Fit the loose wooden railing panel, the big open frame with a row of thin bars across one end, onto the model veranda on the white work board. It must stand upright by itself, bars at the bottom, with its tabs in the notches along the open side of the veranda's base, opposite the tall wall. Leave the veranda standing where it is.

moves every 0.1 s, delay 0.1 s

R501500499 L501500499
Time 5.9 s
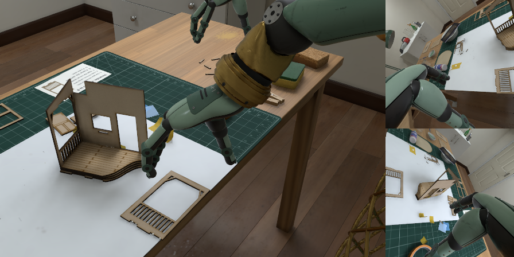C536 R515579431500600500401500487081t513490603i518589604m503590605e569507402 L499583346500600500599500513081t513510603i518411604m503411605e561519312

Rm500499500
Ri498500500m500484499
Ri496500500m500463488 L502500499
Ri496500500m501453468
Ri497500500m502465463
Rm501485474
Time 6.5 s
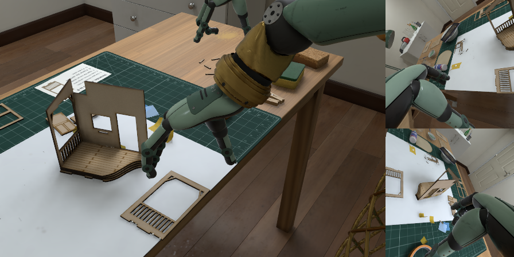C536 R515579431500600500401500487065t513490603i514589604m504544584e568507402 L500583346500600500599500513081t513510603i518411604m503411605e561519312

Rm501496489
Rm500499494
Rt500501500 Lt500499500i500501500m500501500
R501500497499498500500t500508501i500492501m500500497 L501499499501499499500t500491501i500509501m500509500
R499501493498495499500t500511498i500489497 L502498499503499498500t500488501i500513501m500512500
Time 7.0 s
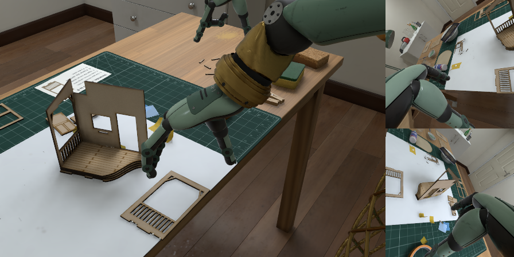C536 R515579431500600500401500487059t513491603i513588604m505536563e568507402 L500583346501600500599500513081t513509604i518412605m503411605e561519312

R496505488497492498500t500513492i500486490 L501497498505498497500t500486501i500513501m500512500
R494509482495488497500t500513487i500488487 L501496497506496495500t500488500i500512500m500512500
R492513478494486497500t500510489i500490490 L501496497507496493500t500488500i500511500m500512500
R490517474494485497500t500511494i500490496 L501495498508496493500t500489500i500510500m500512500
R489522471493484496500t501510497i501491499 L501494498508495493500t500495500i500502500m500501500
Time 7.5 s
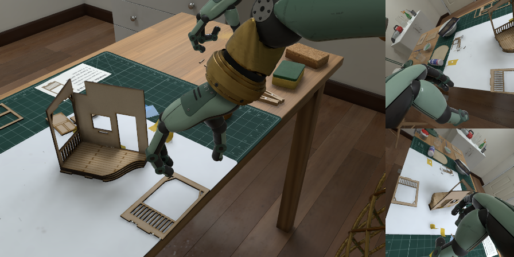C536 R511583422506600492406503467029t513510592i513567592m505536563e564509406 L500581346510599511598488518045t513490605i518433606m504431605e560521309

R489526469493483496500t501506499i501495500 L501494497508495492500t501484498i500509499m500504499
R488530468493484497500i500496500 L501494497509495492500t500500499i500502500m500501500
R488533467493484497500i500498500 L502495497510495491500t500491498i500510498m500507499
R488535467493484496500 L502494497510495491500t499504500i500498500m500502500
R488537468493485497500t500501500 L501494496510494491500t500503501m500501500
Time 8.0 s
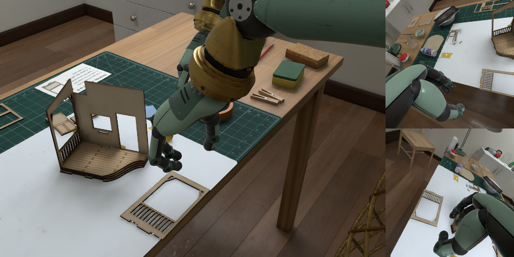C536 R504600405518597483421504439017t514518591i514559592m505536563e549518410 L500578345523593529592469524027t513479603i518442605m504438605e558525305

R489539470494486497500t500502499i501497499m500500499 L501494496510494491500
R490541473494487497500t500501500i500499500m500501500 L502493497511494490500
R492537480495489498500t500501500i500501500m500501500 L502494497511494490500
R495529488496492499500m500500501 L502495498509495492500
R499519494498495499500t500501500i500501500 L503496498507496494500
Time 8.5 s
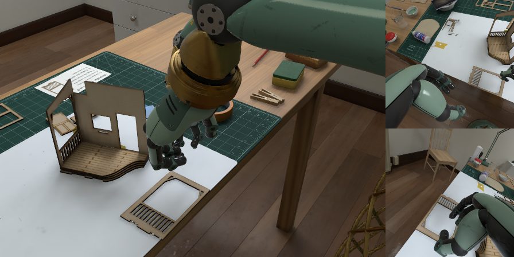C536 R498620391529593479439501421016t514520590i514558591m505537562e534539410 L500574344535580549582448526034t513484605i518437605m504438605e555529302

R501511498499498500500 L503497499505497496500
R501505500 L503498499502498498500
hold
hold
hold
hold
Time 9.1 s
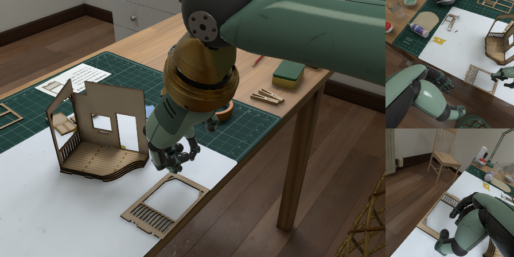C536 R497625390530593478441500419015t514520590i514559592m505537563e532545411 L500573344537575555578443526034t513484605i518437605m504438605e555531301

hold
R503499499 L504501500
hold
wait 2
R502501500 L502501500
R502506500e499510503 L502506500e497508504
